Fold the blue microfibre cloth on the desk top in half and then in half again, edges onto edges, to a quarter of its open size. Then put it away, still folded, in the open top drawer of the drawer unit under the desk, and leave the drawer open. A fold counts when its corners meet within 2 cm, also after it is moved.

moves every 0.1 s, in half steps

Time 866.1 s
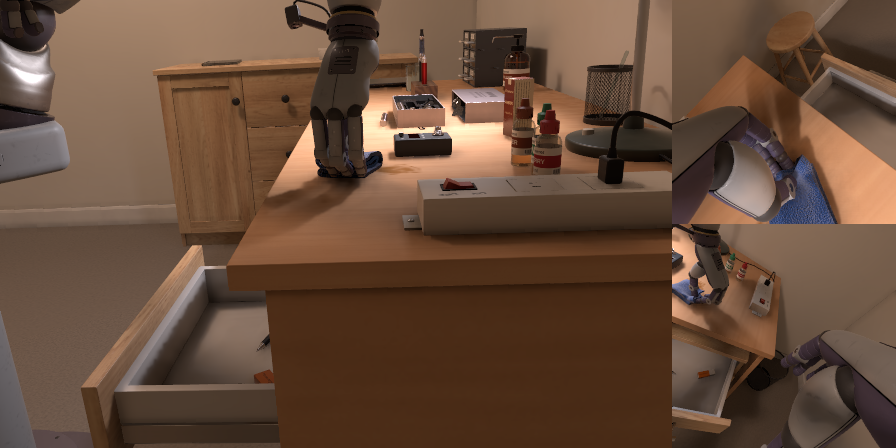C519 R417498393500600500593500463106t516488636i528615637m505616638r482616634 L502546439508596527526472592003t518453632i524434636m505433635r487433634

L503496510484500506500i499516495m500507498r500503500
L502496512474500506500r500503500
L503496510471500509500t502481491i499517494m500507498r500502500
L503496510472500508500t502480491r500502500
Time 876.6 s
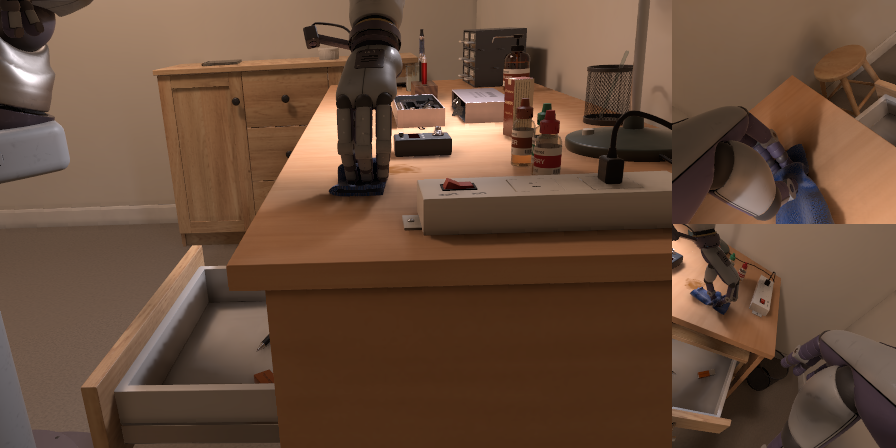C519 R417498393500600500593500463106t516488636i528615637m506616638r482616634 L507545427499600496514504599004t518456634i524435637m506435636r487436634

L500468500493500501500i499516494
L500454500483500501500t503476489
L500450497475500505500t502477490i499515495r500501500
L499456493471500506500t502478491m500507498
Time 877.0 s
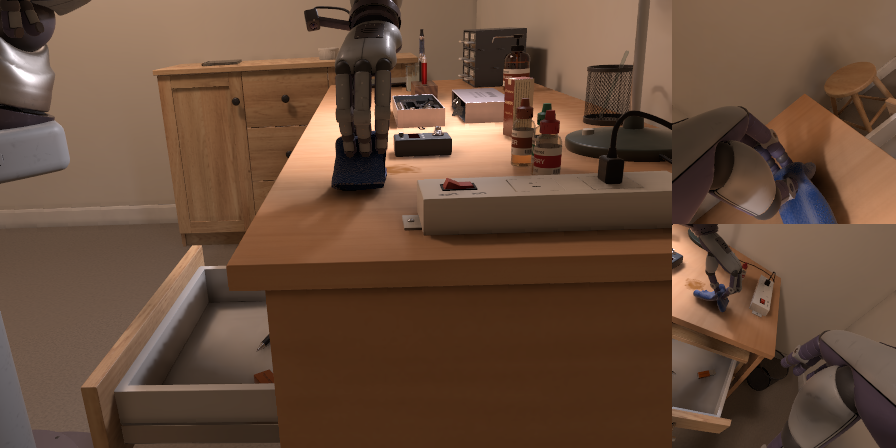C519 R417498393500600500593500463106t516488636i528615637m506616638r482616634 L507536425497598483514518597004t518455634i524434637m506435637r487437634

L498458488465500506500t502480492i499514495
L498464486467500504500t502482492i499514495r500501500
L499474483470500505500t501485494i499512496m500507497
L499482483475500505500t501487496i499511497m500506498r500501500
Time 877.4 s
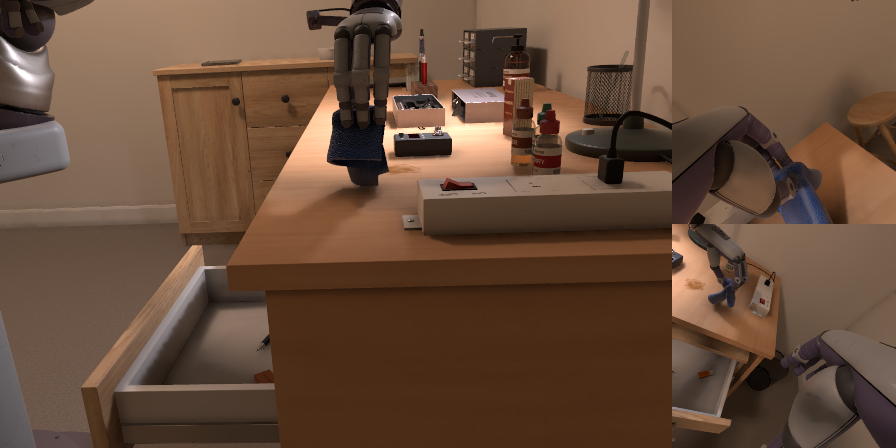C519 R417498393500600500593500463106t516488636i528615637m506616638r482616634 L507529421494592460513540591004t518455634i524434638m506434638r487438634

L499492490486500502500t501489497i499510497m500505498
Lt501491497i499509497r500501500
L499500498498500501500t500493498i499509497m500505498r500501500
Lt500496499i499507498m500504499
